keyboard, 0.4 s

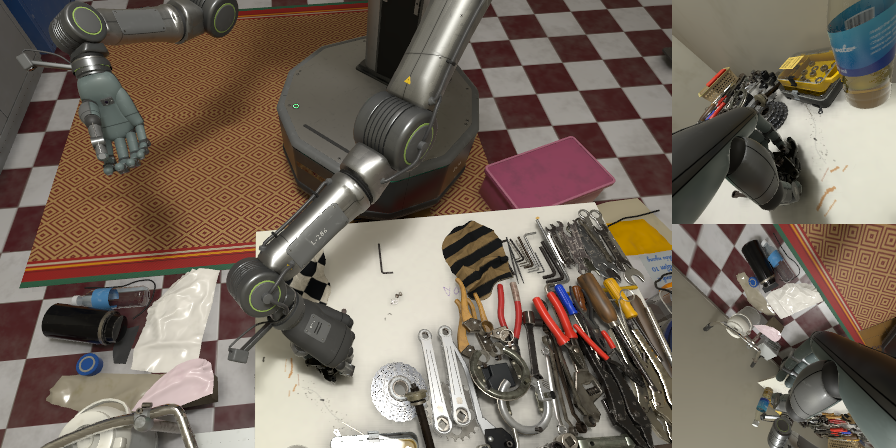R -414 576 491, 35 0 -94, 0 100 0, 18, tips 18 38 148, 25 74 149, 5 73 149, -15 75 145, -33 77 130. L -30 808 194, 0 100 0, -92 0 38, 35, tips 18 -19 148, 18 -92 149, 7 -52 88, -12 -48 79, -26 -47 71. Camera 830, -1 85 52, 100 1 0

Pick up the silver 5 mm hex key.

L> a2 s1 x1 thumb 0 -1 0
